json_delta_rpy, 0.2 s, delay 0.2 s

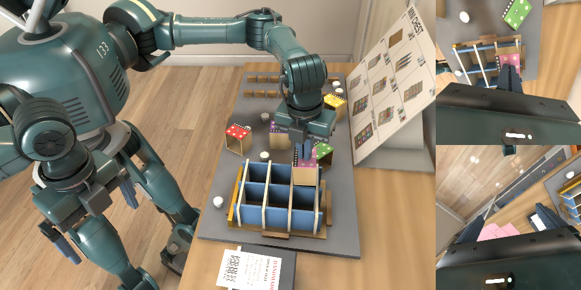R 373 -195 257, 0 0 -100, 0 100 0, 110. L 531 199 165, 2 9 -100, 100 9 3, 3. Base. Camera 749 -303 706, -50 54 -68, 79 60 -11

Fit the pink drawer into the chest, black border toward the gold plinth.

{"left": {"position": {"x": 0.3, "y": 0.1, "z": -3.9}, "grip": 0.00}}
